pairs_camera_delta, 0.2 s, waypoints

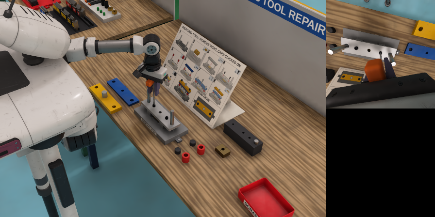R -39 -72 1591, 2 75 66, -86 -32 39, 21. Base. Camera 1140, -1 -75 -66

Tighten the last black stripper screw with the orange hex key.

position x=-1 y=+6 z=+3 rotation rx=-0.1 ry=+23.4 rz=+21.1 grip=-21 | base forward=+0 left=+0 turn_left=+0.0
